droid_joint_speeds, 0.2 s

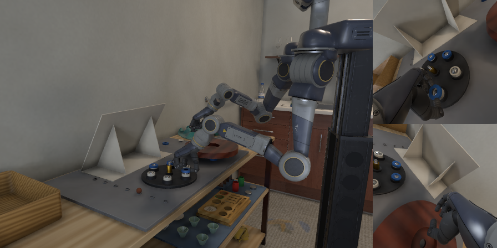R joints 49 41 -78 109 19 -84 40, 489 -152 138, -1 -1 -100, 100 2 -1, 10, tips 18 29 106, 18 65 108, 6 43 74, -10 40 66, -22 39 60. L joints 38 12 -51 99 6 -69 7, 495 144 50, 0 0 -100, -99 15 0, 20, tips 17 -22 106, 17 -69 107, 6 -44 66, -10 -41 59, -22 -40 54. Torso joints 651. Base. Camera 269 1132 455, 22 -96 -20, -97 -22 1

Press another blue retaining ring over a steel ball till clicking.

[0.00, 0.00, 0.00, 0.00, 0.00, 0.00, 0.00, 0.89, 0.000, 0.000, 0.000, 0.000, 0.000, 0.000, 0.000, 0.000, 0.000, 0.000, 0.000, 0.000, 0.000, 0.000, 0.000, 0.01, -0.06, 0.00, -0.09, -0.03, 0.13, -0.03, 0.83, 0.000, 0.000, 0.000, 0.000, 0.000, 0.000, 0.000, 0.000, 0.000, 0.000, 0.000, 0.000, 0.000, 0.000, 0.000, 0.000, 0.000, 0.000, 0.00]
